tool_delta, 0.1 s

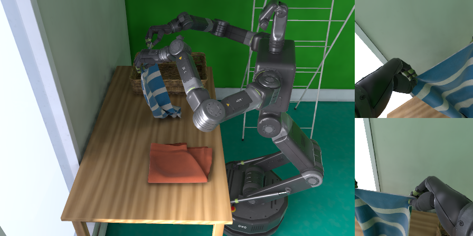R -140 656 1417, -44 70 -55, -89 -41 19, 0, tips 16 38 125, 22 50 126, 3 46 124, -13 47 122, -27 49 110. L -152 658 1189, -38 88 26, 89 43 -15, 0, tips 15 -46 121, 20 -61 126, 4 -58 125, -12 -52 122, -28 -54 109. Base. Camera 1080, 0 62 78, 100 0 0

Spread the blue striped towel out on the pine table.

R516525484494500499500t503535482i497479490m502494496l500500500 L502476476509499499500t505479489i500519493m501510496r500500500 B500500500
